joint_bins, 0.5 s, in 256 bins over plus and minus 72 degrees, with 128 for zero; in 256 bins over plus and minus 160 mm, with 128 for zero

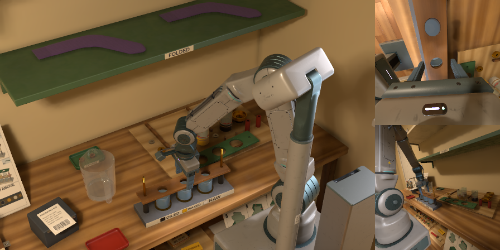R joints -20 10 16 131 -15 36 -39, 378 196 111, 13 -3 -99, 99 -6 13, 67. Torso joints 517. Base. Camera -764 872 1328, 68 -41 -60, -53 -85 -1

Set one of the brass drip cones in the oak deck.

146 122 118 124 144 133 111 156 128 128 128 128
